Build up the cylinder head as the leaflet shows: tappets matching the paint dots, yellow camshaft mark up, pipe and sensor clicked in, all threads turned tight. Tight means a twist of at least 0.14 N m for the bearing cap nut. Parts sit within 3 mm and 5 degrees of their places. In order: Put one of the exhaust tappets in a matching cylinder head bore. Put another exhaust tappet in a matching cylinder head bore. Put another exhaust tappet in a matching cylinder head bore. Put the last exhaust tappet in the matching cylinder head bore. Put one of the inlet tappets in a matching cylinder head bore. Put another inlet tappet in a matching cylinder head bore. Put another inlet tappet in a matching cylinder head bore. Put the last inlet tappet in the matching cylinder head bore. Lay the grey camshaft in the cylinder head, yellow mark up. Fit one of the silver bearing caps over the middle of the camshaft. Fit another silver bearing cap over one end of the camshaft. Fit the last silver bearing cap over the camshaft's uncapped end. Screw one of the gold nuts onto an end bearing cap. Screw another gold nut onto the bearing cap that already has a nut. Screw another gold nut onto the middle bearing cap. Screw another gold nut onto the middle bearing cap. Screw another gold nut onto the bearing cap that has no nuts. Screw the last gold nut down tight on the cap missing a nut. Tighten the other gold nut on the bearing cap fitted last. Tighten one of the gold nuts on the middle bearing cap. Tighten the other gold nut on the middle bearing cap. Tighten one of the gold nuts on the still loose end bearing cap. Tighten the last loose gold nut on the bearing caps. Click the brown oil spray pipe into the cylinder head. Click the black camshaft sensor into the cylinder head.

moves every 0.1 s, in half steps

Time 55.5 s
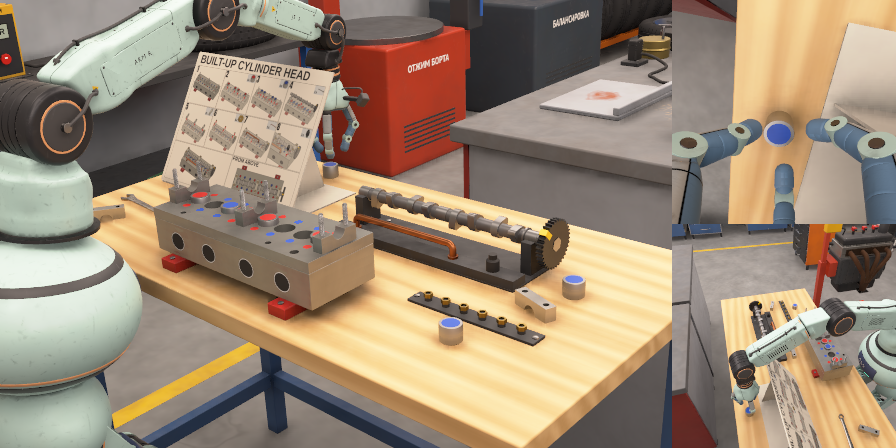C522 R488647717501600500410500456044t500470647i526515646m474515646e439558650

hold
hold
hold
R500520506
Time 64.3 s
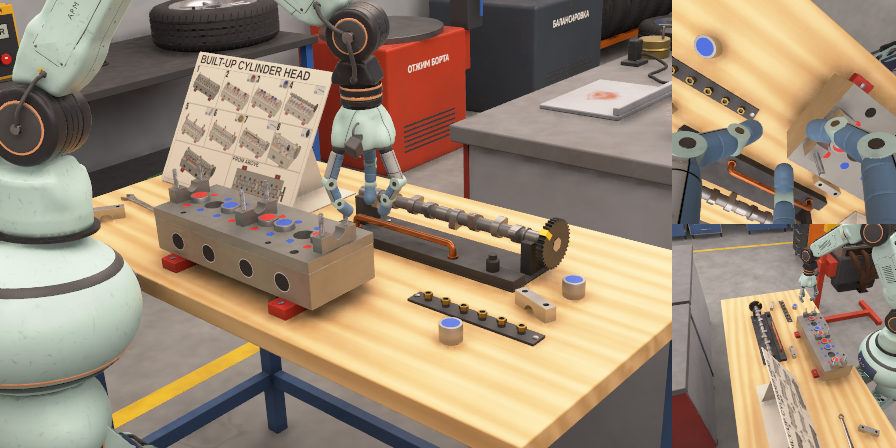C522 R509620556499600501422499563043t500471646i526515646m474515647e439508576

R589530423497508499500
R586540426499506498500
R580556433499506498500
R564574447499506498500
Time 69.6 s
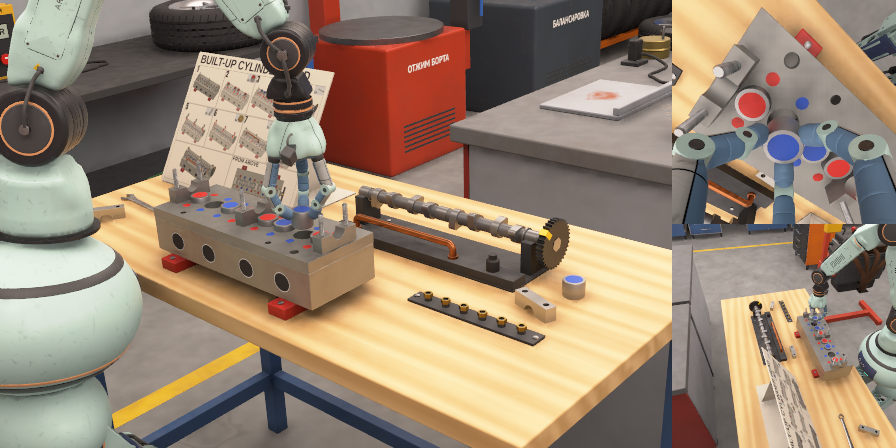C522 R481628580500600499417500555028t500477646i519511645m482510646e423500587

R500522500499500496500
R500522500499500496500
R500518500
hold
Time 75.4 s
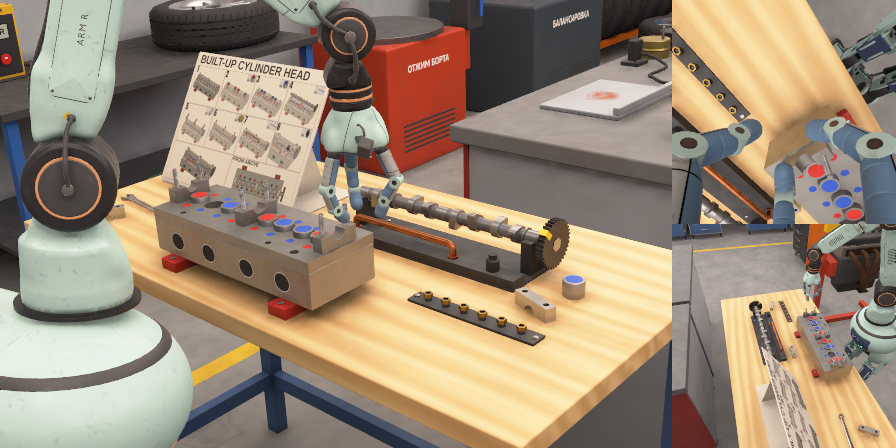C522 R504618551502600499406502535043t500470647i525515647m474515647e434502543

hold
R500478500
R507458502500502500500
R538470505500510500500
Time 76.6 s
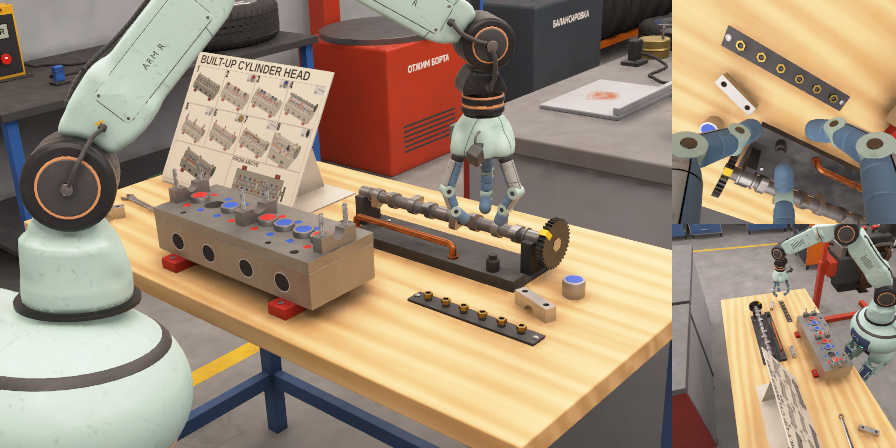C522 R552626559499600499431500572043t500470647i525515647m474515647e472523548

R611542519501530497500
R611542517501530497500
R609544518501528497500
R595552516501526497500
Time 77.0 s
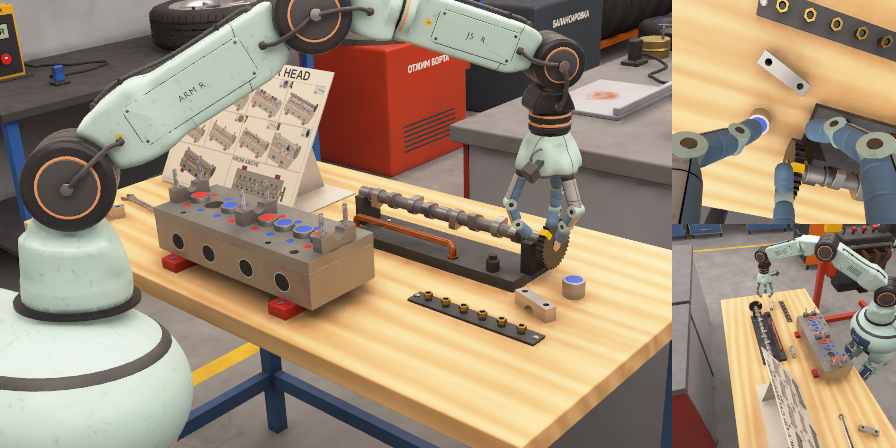C522 R576636563499600499448500585043t500470647i525515647m474515647e491547549

R579560514501522497500
R548556508501512497500
R518548504
R505526502501502497500
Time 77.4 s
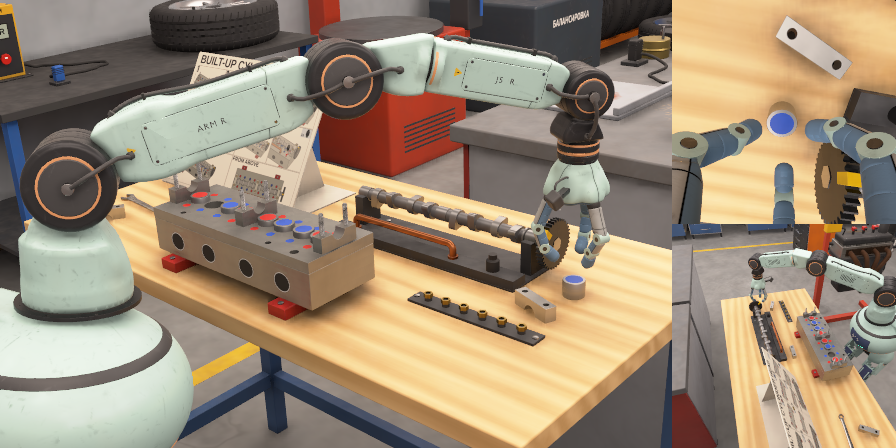C522 R584647564500600499455500589043t500470647i525515647m474515647e500568548

hold
R502502499502500499500
hold
R500500500
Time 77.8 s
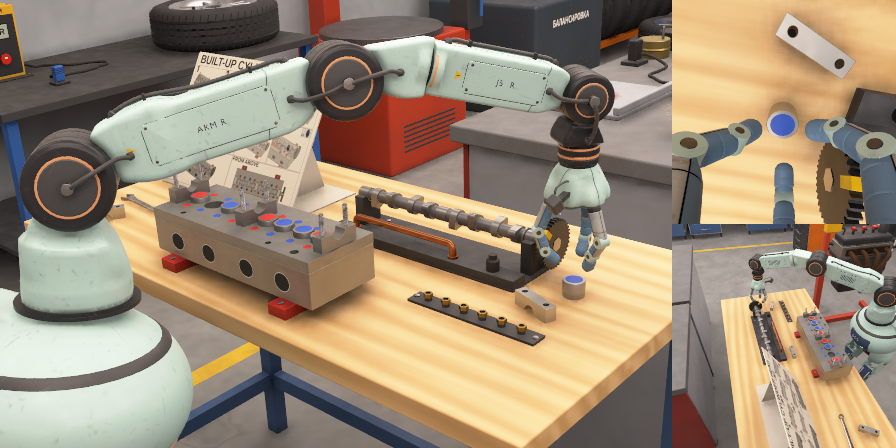C522 R584647564500600500455500589043t500470647i525515647m474515647e500569548

hold
hold
R499520498
R501538497
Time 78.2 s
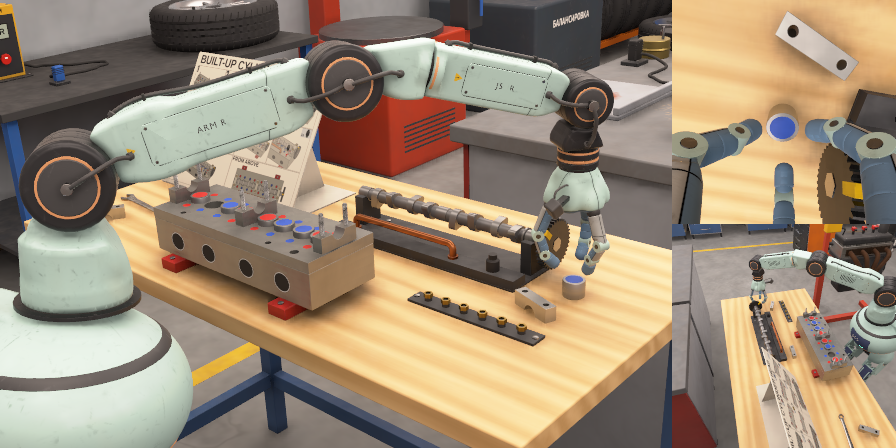C522 R584650564500600500455500589043t500470647i525515647m474515647e500569548

R501544497
R502536499
R500522500
hold
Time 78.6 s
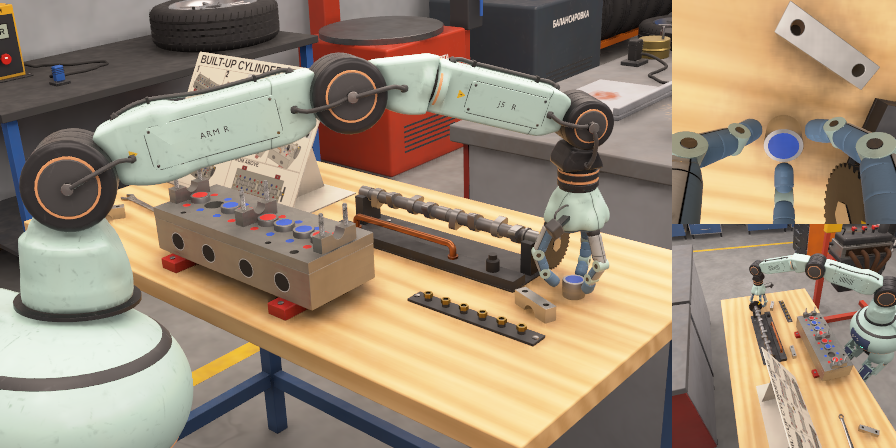C522 R584657564500600500455500589043t500470647i525515647m474515647e501573548

hold
R500500500
Rt500506500i496498500m505497500
hold
Rt500506500i496498500m505497500
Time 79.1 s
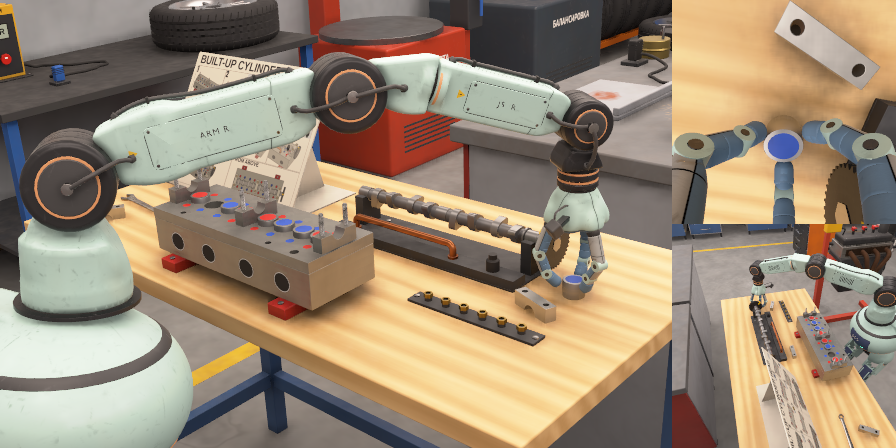C522 R584657564500600500455500589034t500475647i522513647m478513647e501573548

Rt500506500i496497500m505497500
Rt500501500i496497500m501499500
Rt500505498i495497498m507496497
Rt500516492i482490490m519489489
Rt500521490i476486486m525485485
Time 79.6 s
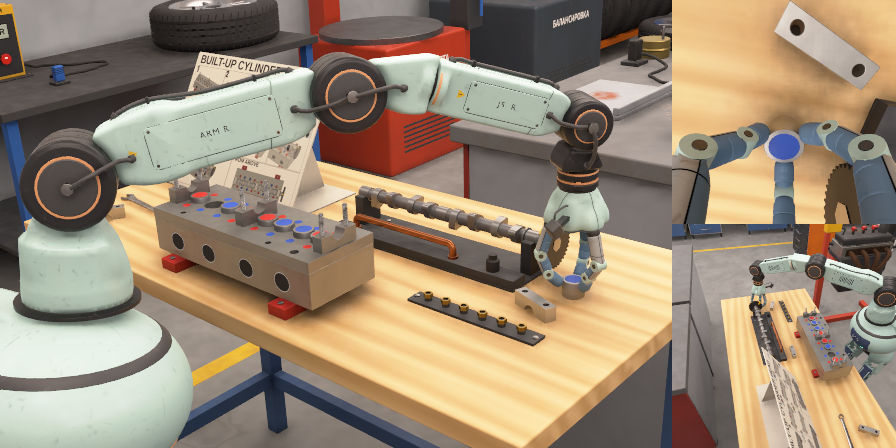C522 R584657564500600500455500589029t500478646i520512646m481511646e501573548

R500496500i477487487m524486486
R500476500i478487487
R498450501
R494422502
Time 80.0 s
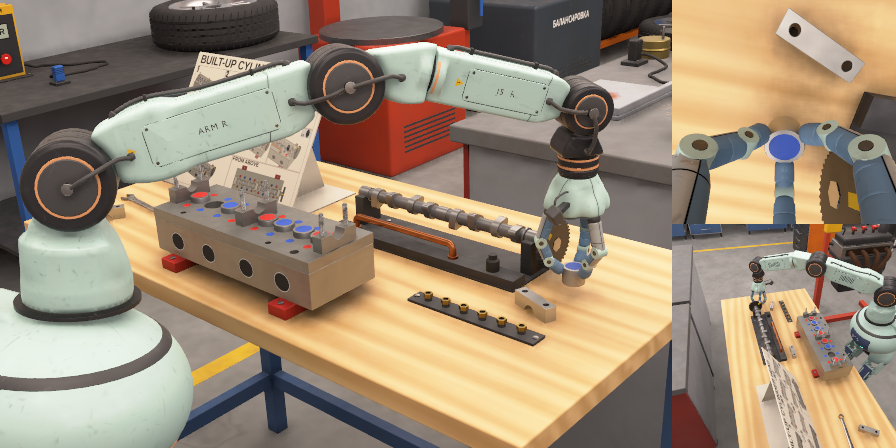C522 R584649564500600500455500589028t500478646i520512646m481512646e500570548

R488402507t500520490i476486486m525485485
R476394517t500523488i473484483m527483482
R462398531t500525486i471483480m530482479
R442416546t500526486i470482479m531481478
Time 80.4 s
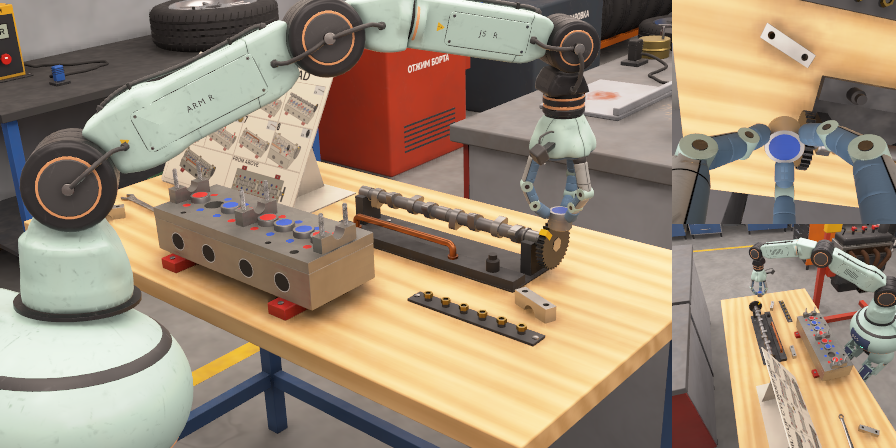C522 R578627569501600500455500589028t500479646i519512646m481512646e494555550

R424438560
R411466566
R406486568
R402496565
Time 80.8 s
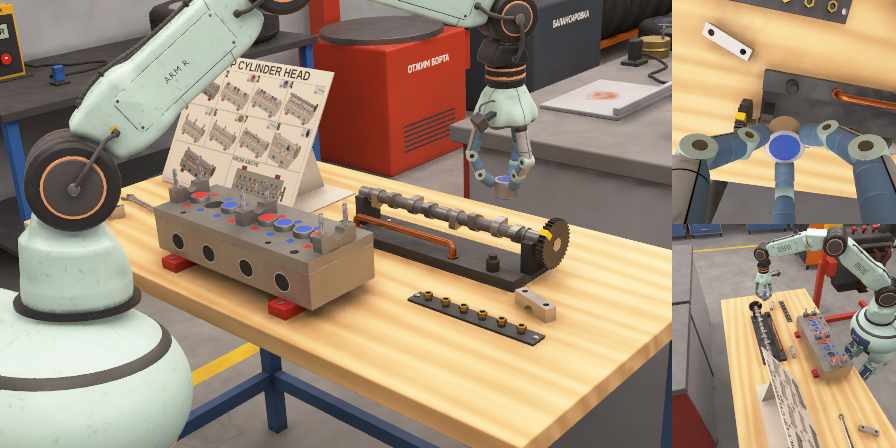C522 R558621584501600500455500589028t500479646i519512646m481512646e480535557

R399498562
R396496555499500503500
R393496552
R394496547
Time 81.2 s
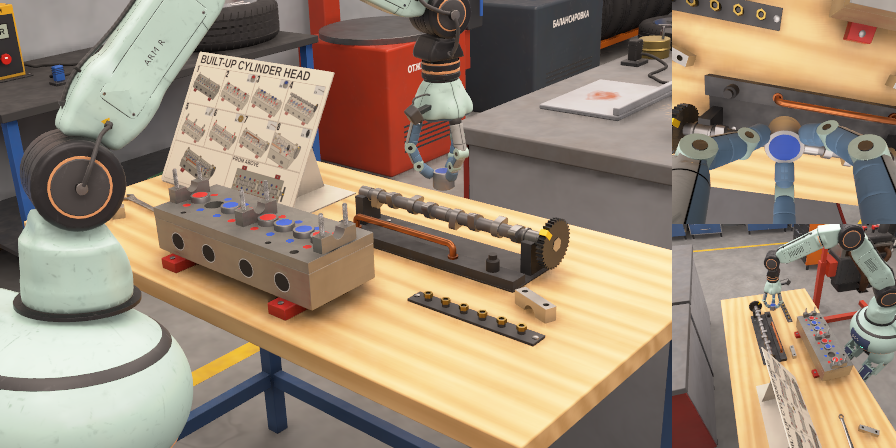C522 R535620596501600500455501589028t500479646i519512646m481512646e465522561

R390496544
R387496541
R388496538
R390496536
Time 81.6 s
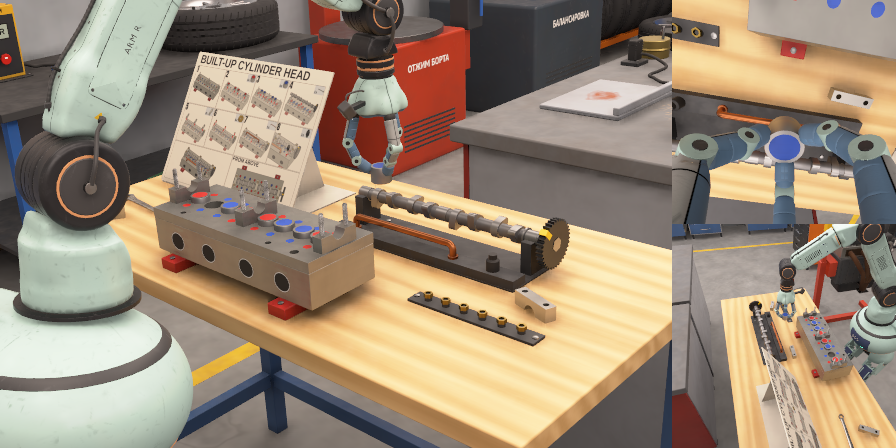C522 R510620605501600500455501589028t500479646i519512646m481512646e450513561

R389496534
R388496532
R386494531
R387494528
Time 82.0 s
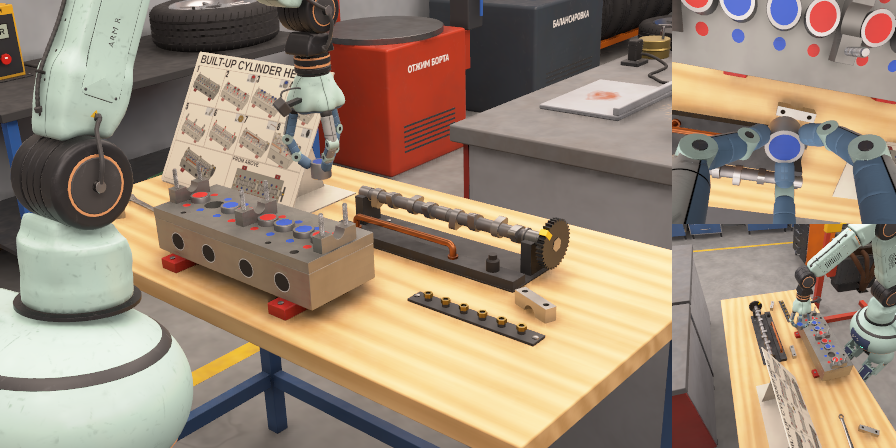C522 R485618612501600500455501589028t500479646i519512646m481512646e437507559

R386496527
R384496525
R384494521
R383494517
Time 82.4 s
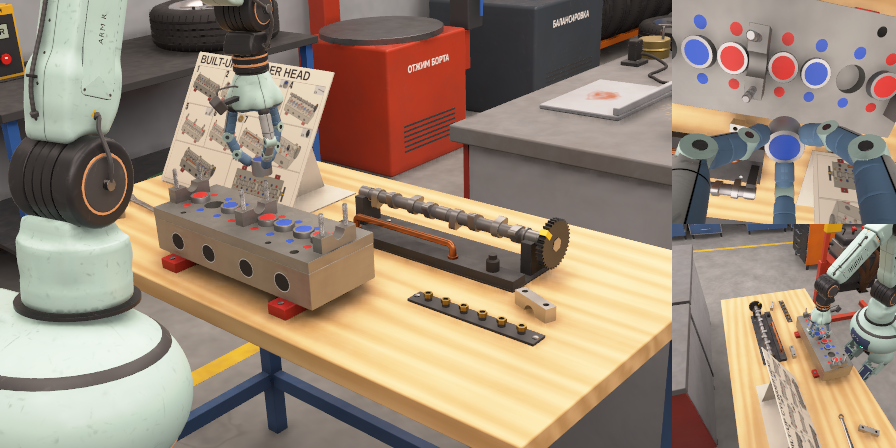C522 R459617617501600500455501589028t500479646i519512646m481512646e427503555

R388498513
R402520510
R424540508
R458548507
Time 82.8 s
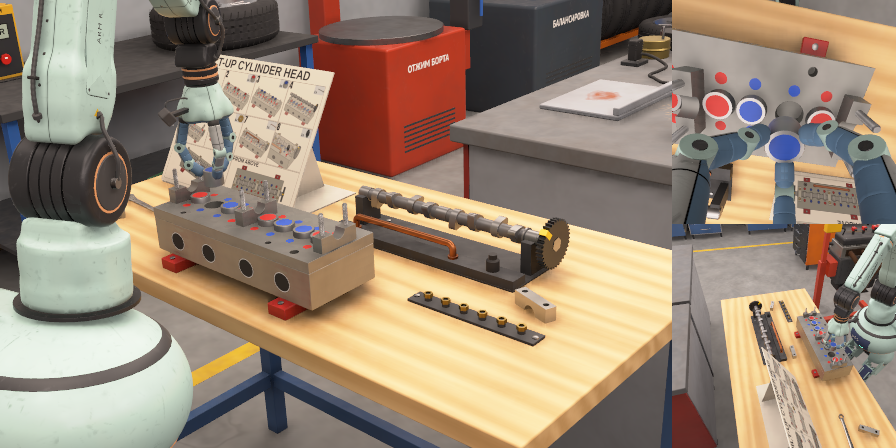C522 R440623619501600500455501589028t500479646i519512646m481512646e423502554

R486544503
R500526500
hold
R500500500
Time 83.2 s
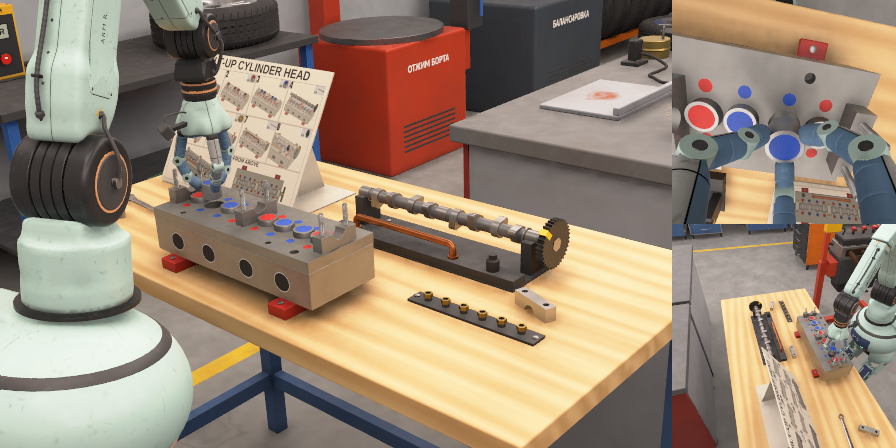C522 R439628619500600500455500589028t500479646i519512646m481512646e424504558

Rm530480478
hold
hold
R503512501
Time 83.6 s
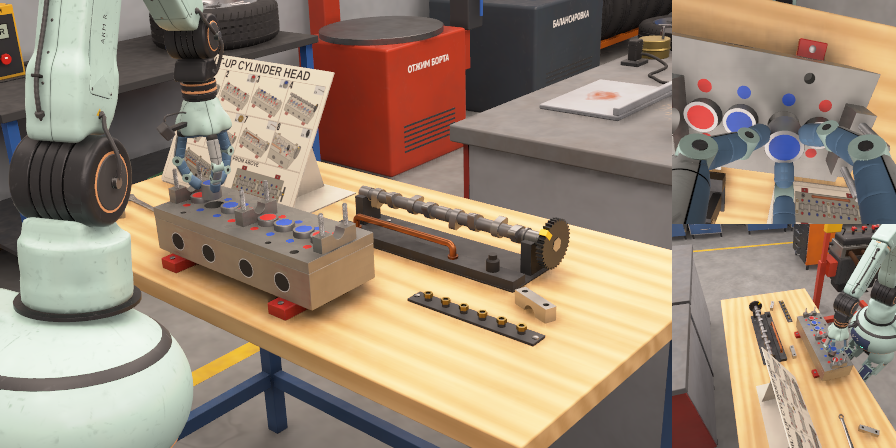C522 R439628619500600500455500589028t500479646i519512646m481511646e424504558

R503522503
R501522504
R501516502
hold
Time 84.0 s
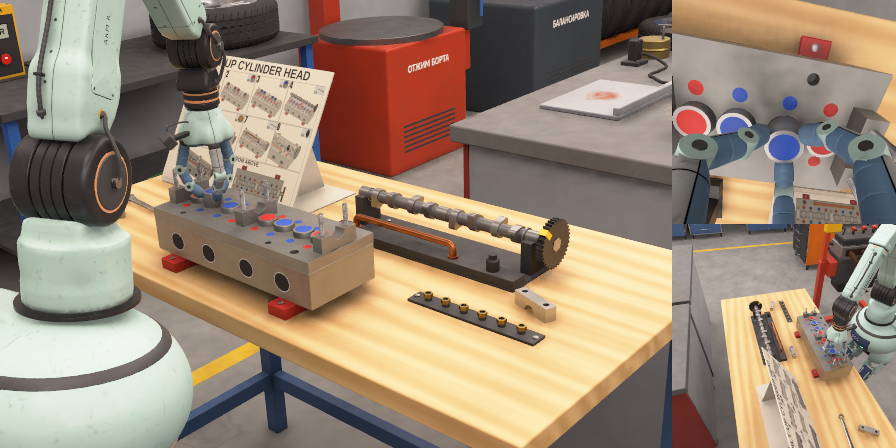C522 R440632619500600500455500589028t500478646i519511646m481511646e425505561

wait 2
R500500500
Rt500520490i476486485m524485485
Rt500507497i491495496m509494496
Rt500499500i501500500m499500500
Rt500497500i503501500m498501500
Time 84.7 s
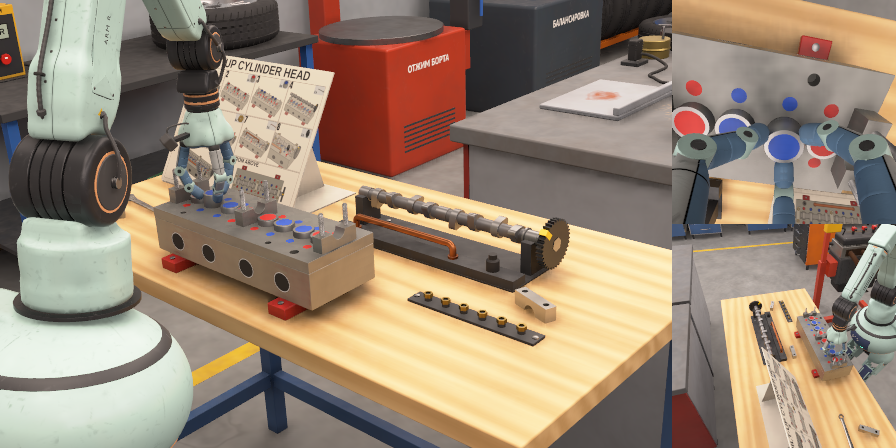C522 R440633619500600500455500589031t500477646i520512646m480512646e425505562

Rt500496500i504502500m496502500
Rt500494500i505503500m495503500
hold
hold
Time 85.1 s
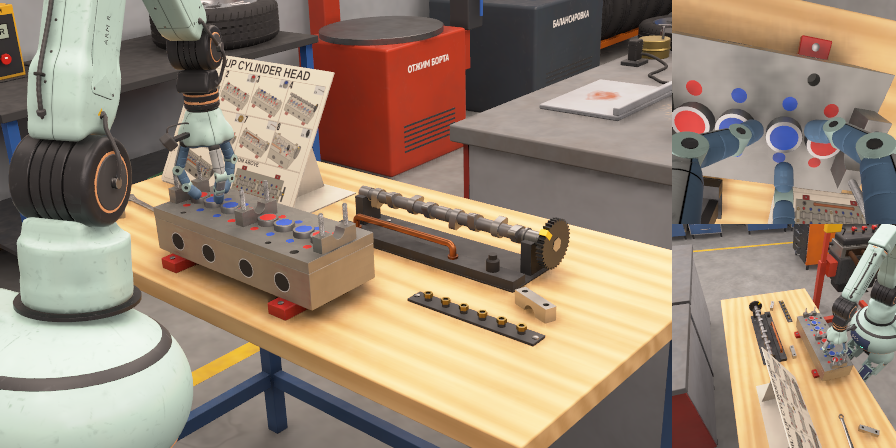C522 R440632619500600500455500589042t500471647i525515646m475514646e425505562

hold
hold
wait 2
R500478500t500494500i505503500m495503500
R503452501
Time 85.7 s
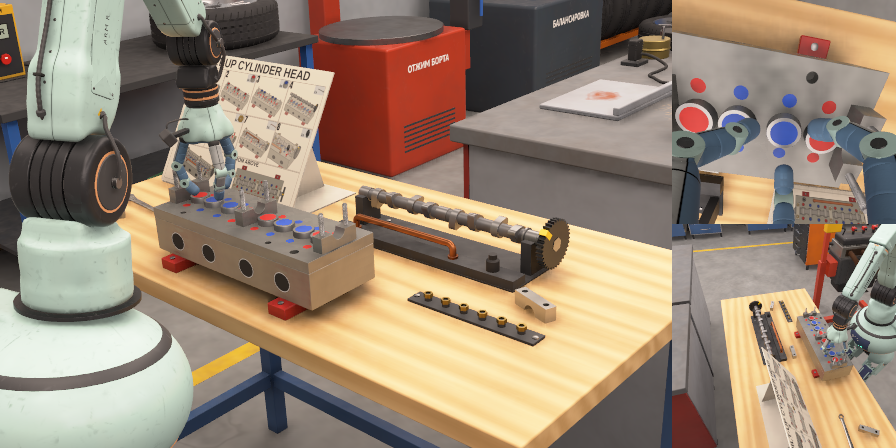C522 R440629619500600500455500589050t500467647i528517646m472516647e425505560

R517430500503506501500
R541424502506514504500
R575452507513524506500
R602490510517532506500
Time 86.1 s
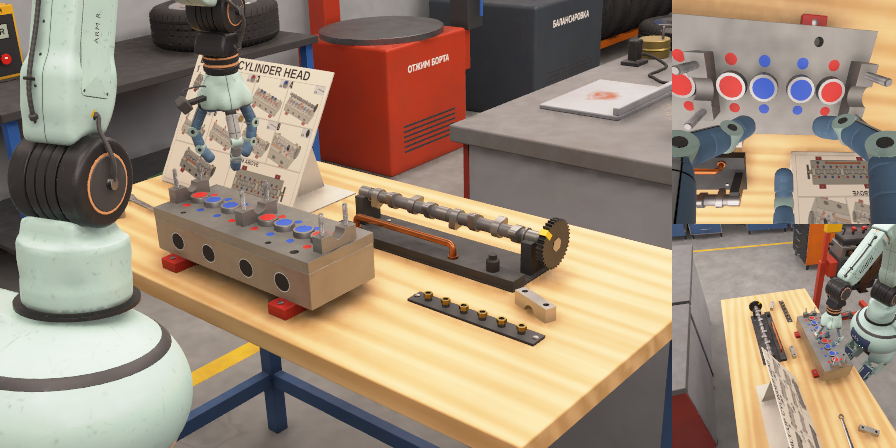C522 R452617620497600508468492594056t500464647i531518646m469518647e424502552

R613514512519534506500
R615524511520536503500
R617528506522538501500
R615530501521538499500
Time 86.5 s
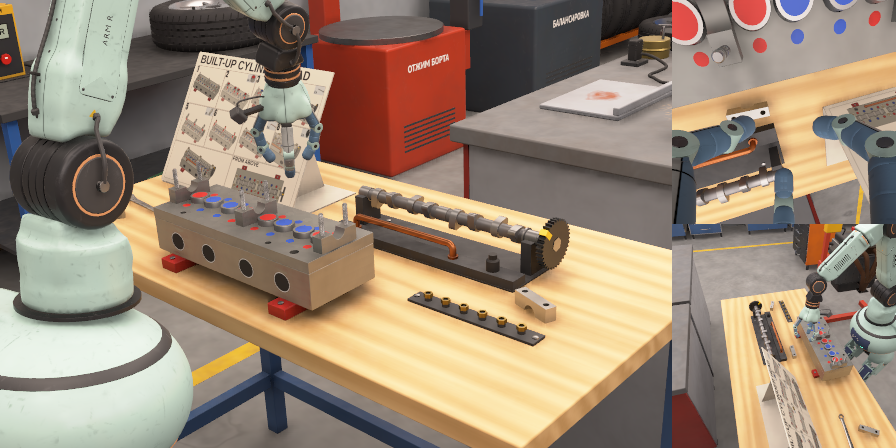C522 R477622623498597523495477597056t500464647i531518646m469518647e432505557

R615530494523538498500
R615530488522538496500
R613528482521538494500
R610528479521538492500
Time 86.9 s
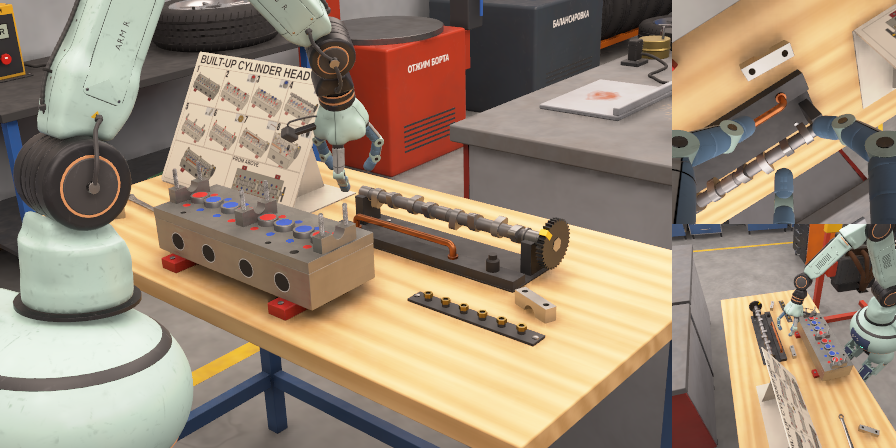C522 R503628620509592538522461589056t500464647i531518646m469518647e444509559

R610530475520538491500
R609530473520538491500
R612528468521538488500
R607528467519536487500
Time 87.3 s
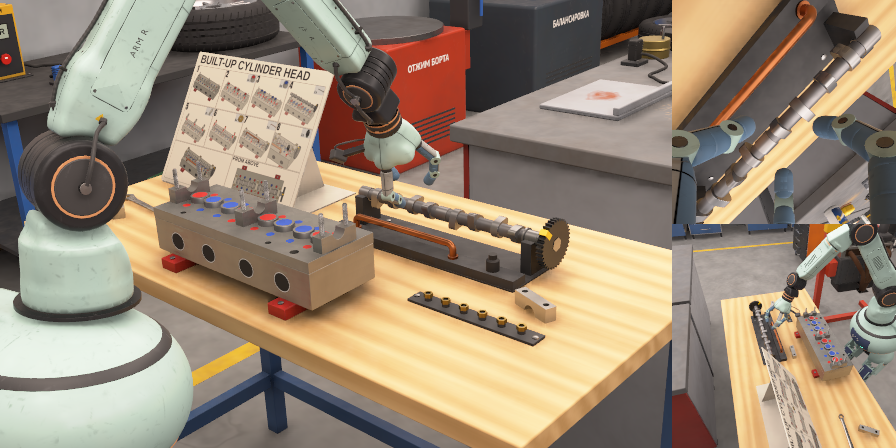C522 R527634614527585546542447573056t500464647i531518646m469518647e455515560

R601526467517536488500
R589524470515532488500
R568518475511524490500
R548512485507518491500
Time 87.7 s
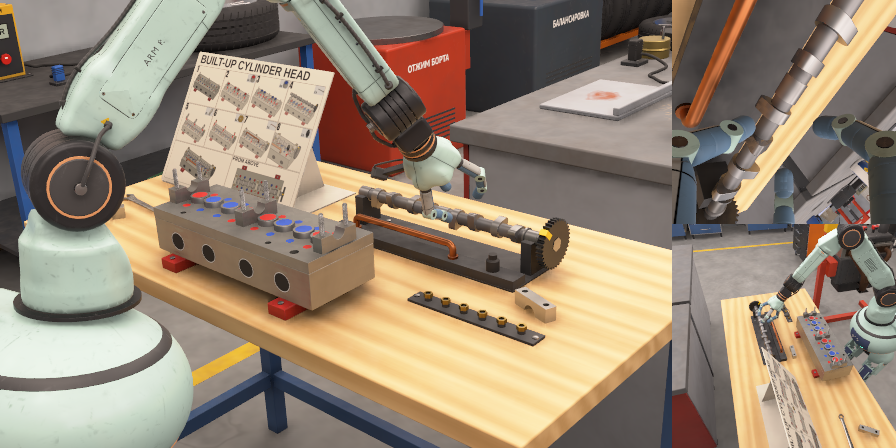C522 R545639607542578547552437558056t500464647i531518646m469518647e465522560

R523506494
hold
R500500500
hold
R501502502
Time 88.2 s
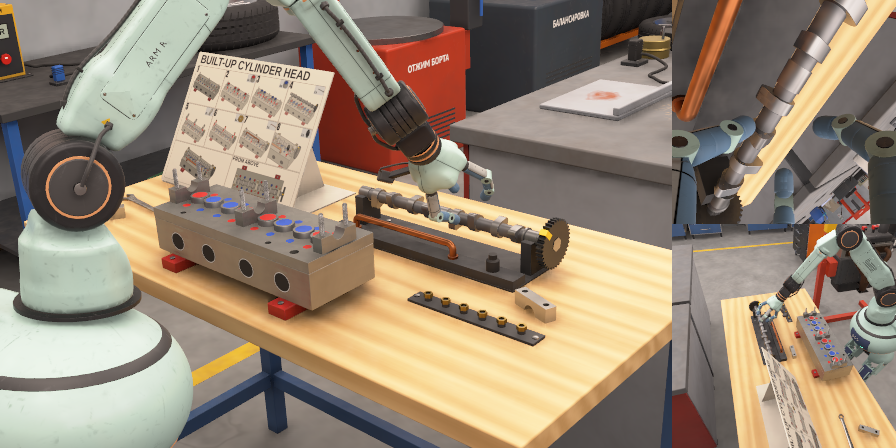C522 R547639607544577546552436556056t500464647i531518646m469518647e467523560

R503512508
R507524512502502499500
R512530515
R514530516
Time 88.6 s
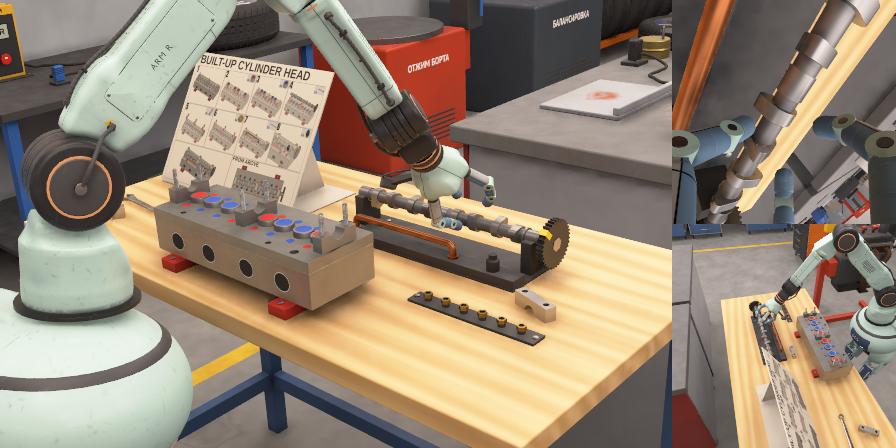C522 R548644609545576546553435555056t500464647i531518646m469518647e469527562

R514524514
R510518509
R506508504
hold
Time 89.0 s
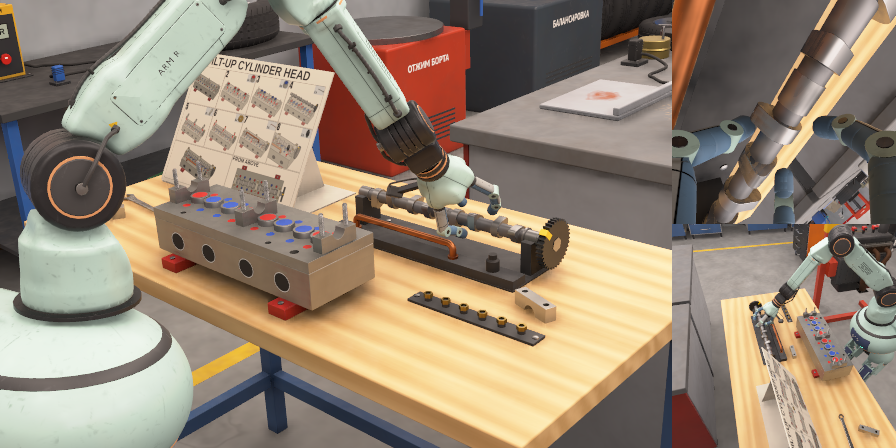C522 R551648611545576546553435555056t500464647i531518646m469518647e472530564

R500500500
hold
Rt500505500i496498500m504498500
hold
Rt500505500i496498500m504498500
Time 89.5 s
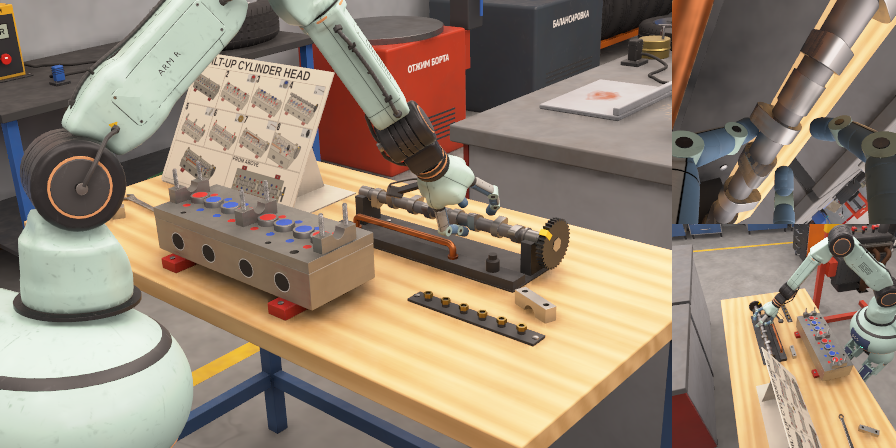C522 R551648611545576546553435555048t500468647i528517646m472516647e472530564

Rt500505500i496498500m504498500
Rt500505500i497498500m504498500
Rt500499500i497498500m504497500
Ri497498500m504497500
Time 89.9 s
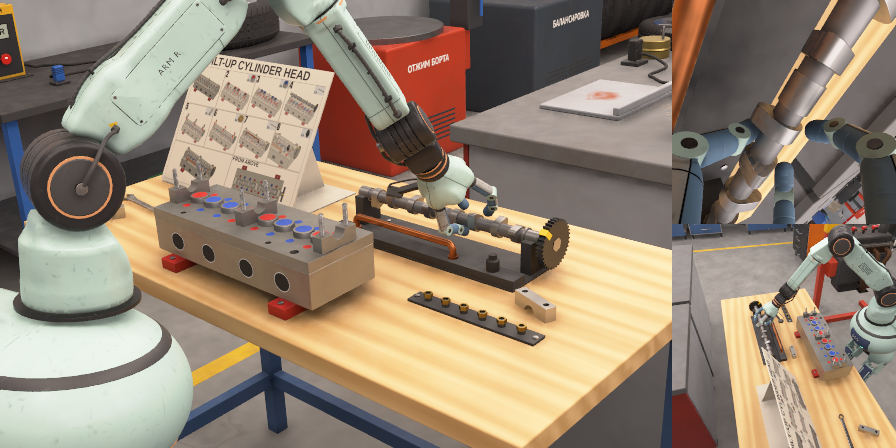C522 R551648611545576546553435555041t500469647i524514646m476514647e472530564

Rt500499499i497498500m504497500
Ri497498500m504498500
Ri497498500m505498500
Ri497498500m505498500
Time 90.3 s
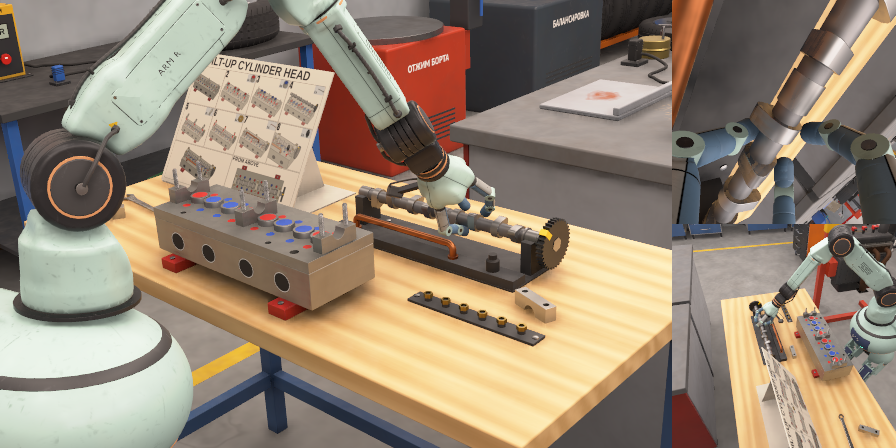C522 R551648611545576546553435555035t500468646i521512646m481511647e472530564

Ri497498500m504498500
Rt500499500i496498500m504497500
Ri496498500m504497500
Ri496498500m505497500
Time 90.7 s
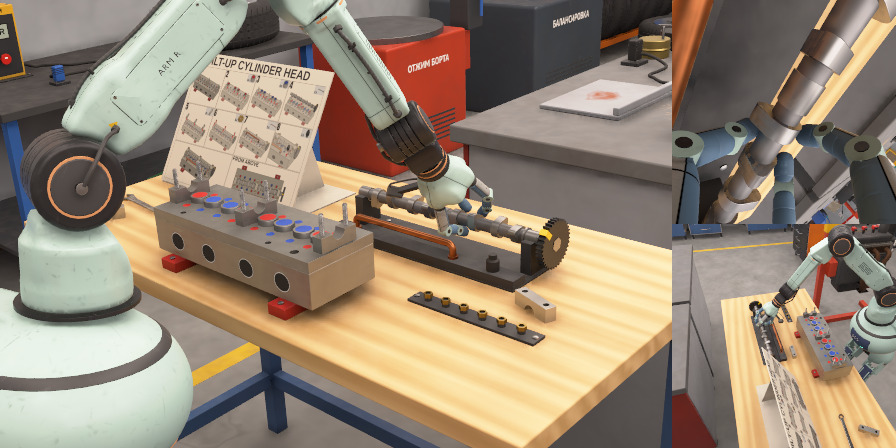C522 R551648611545576546553435555029t500468646i517510646m486508647e472530564

Ri496498500m505497500
Ri496498500m505497500
Ri496497500m505497499
Ri496497500m505497499
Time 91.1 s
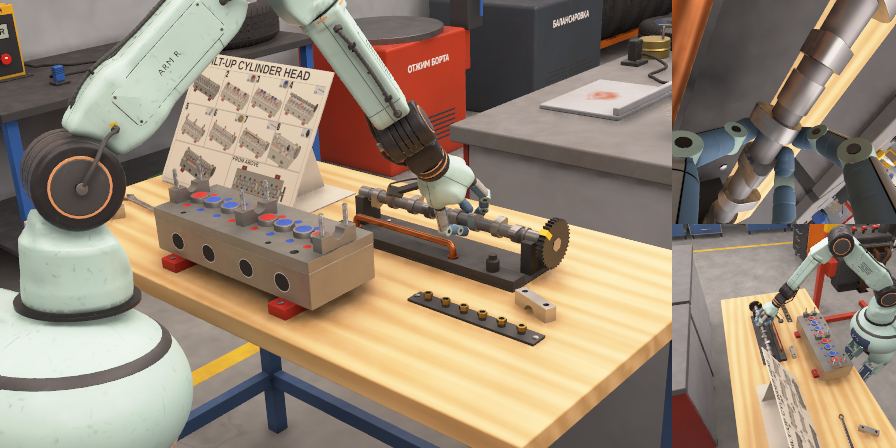C522 R551648611545576546553435555021t500468646i512507646m492505647e472530564

Ri496497500m505497499
Ri496498500m504497500
Ri496497500
Ri495497500
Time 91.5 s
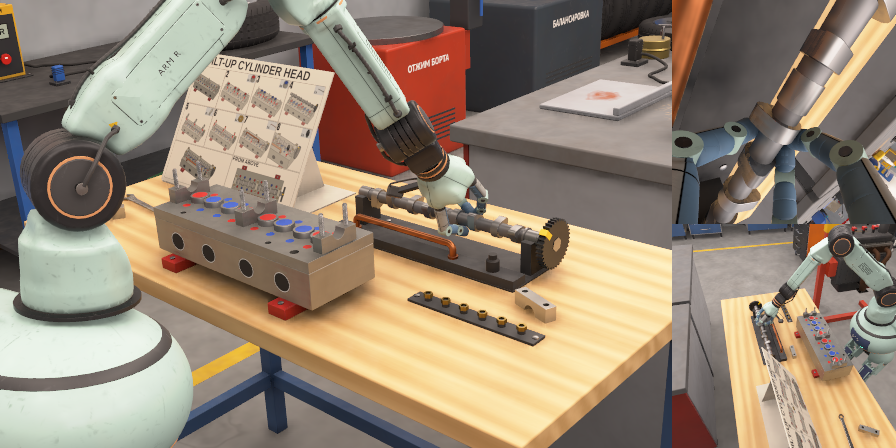C522 R551648611545576547553435555017t500468646i509505647m495504647e472530564

Ri495497499
Rt500508498i489494493m511493493
Rt500523491i473485477m528483476
Rt500534482i463479460m539478458
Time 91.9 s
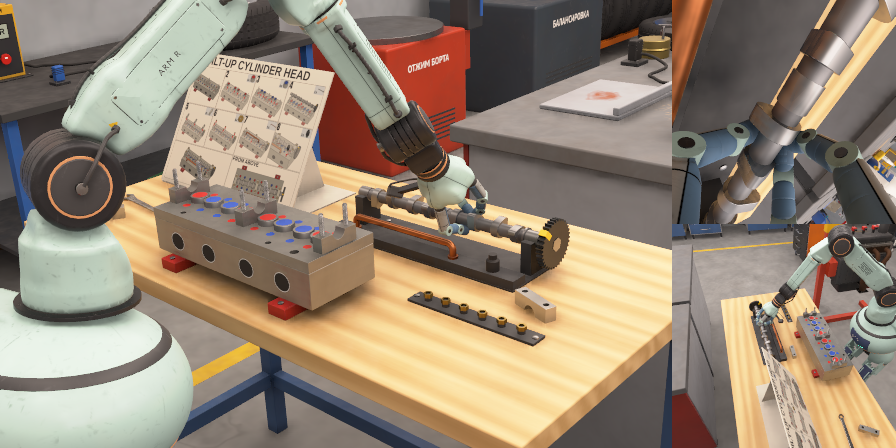C522 R551648611545576546553435555010t500471646i506502646m496501646e472530564

Rt500537479i461478454m541477451
Rt500537478i460479453m541478450
Ri460479454
R497494499
R497476499
R495450498
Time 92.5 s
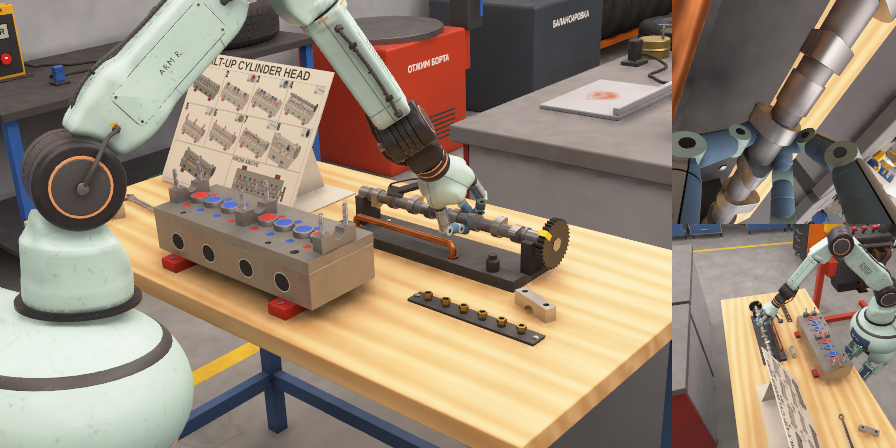C522 R551647612545577546553436555009t500471646i506500645m497499645e472530564

R488418496498500501500
R475400494495500504500t500539477m540481452
R445406488489500510500
R418432481485500516500
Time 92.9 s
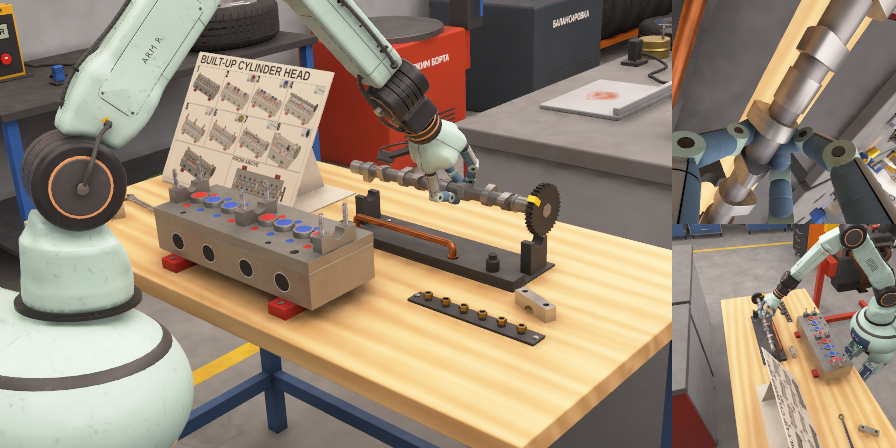C522 R545631610542580543555440558011t500469646i506499644m497497645e461519560

R405454479482500519500
R403466478478500521500
R402468476476500522500
R401468474476500522500
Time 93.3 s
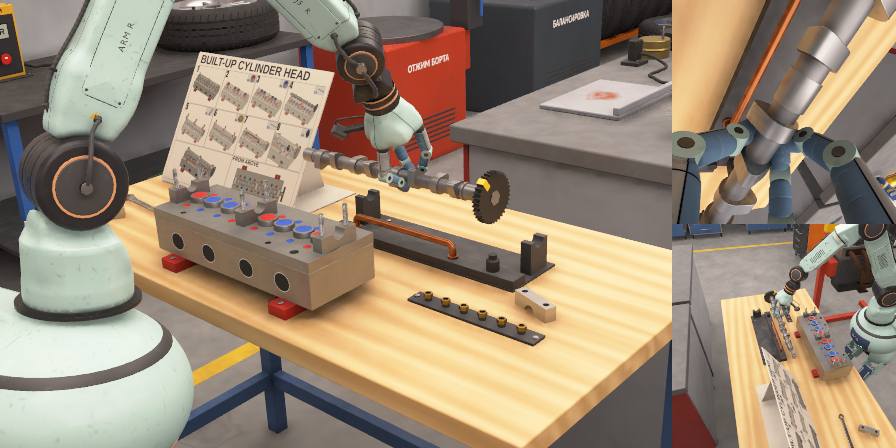C522 R524624606530590531562456565011t500470646i506499644m497497645e447510556

R404466475478502521500
R403464478478502521500
R403464480478500523500
R401466479477500523500
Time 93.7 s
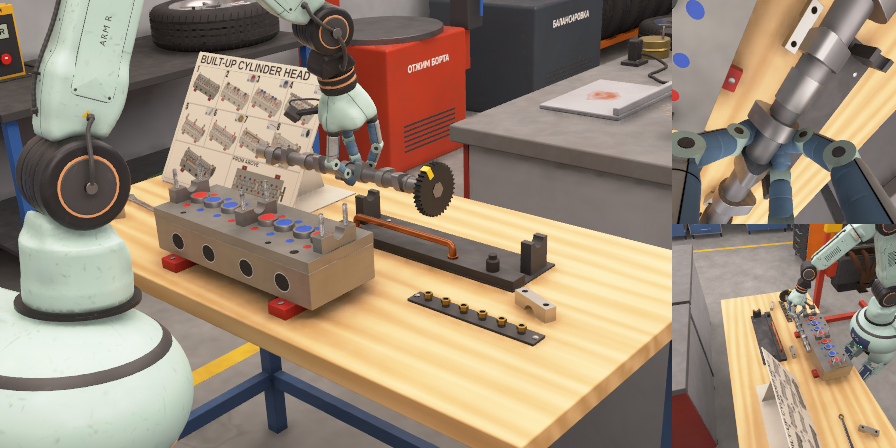C522 R503619601517597517567476570010t500470646i505500645m497498645e435504552

R403466480477500523500i461481455
R401466481477498523500
R407466483480498522500
R414470485480500520500
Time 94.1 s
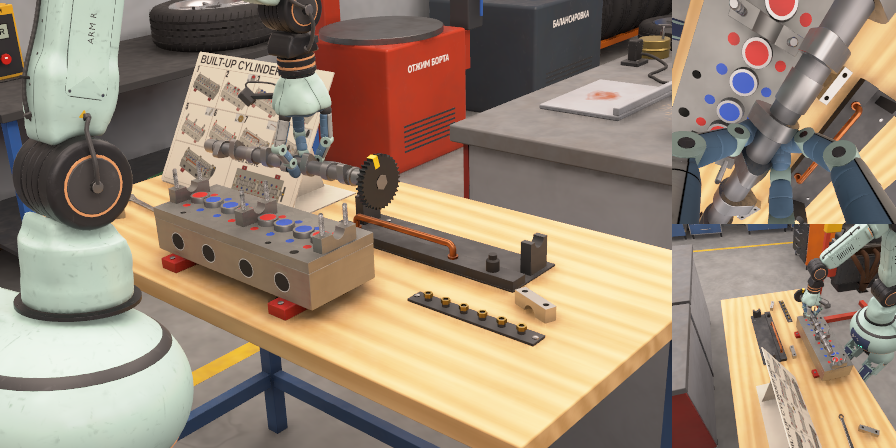C522 R482614597502600501569498572010t500470646i505500645m497498645e427501548

R436488487485500516500
R461506493491500512500
R484506497
hold
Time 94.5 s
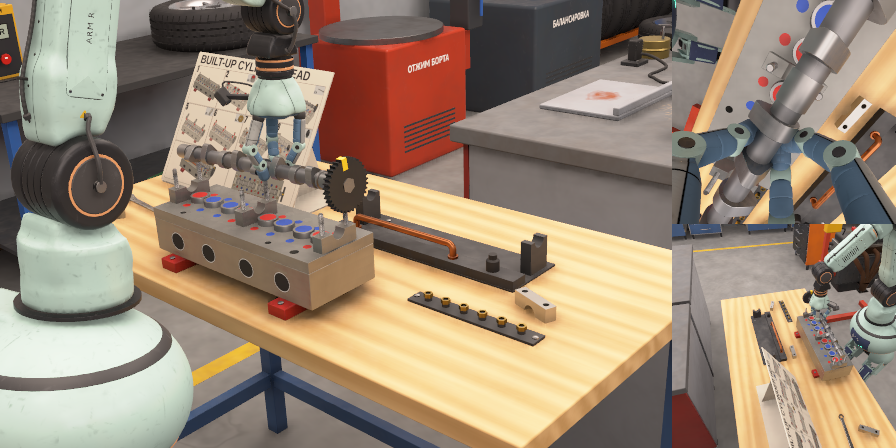C522 R472616594495600494569507572010t500470646i505500645m497498645e426501547

R498490501
R498490501497500503500
hold
hold
